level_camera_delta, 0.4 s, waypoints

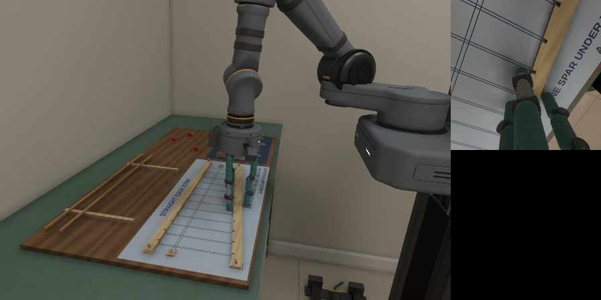R 42 397 730, 0 100 0, 54 0 84, 42. Base. Camera 1224, 1 34 94, 100 -4 0

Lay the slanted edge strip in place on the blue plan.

R499496500500500500502 B500500500
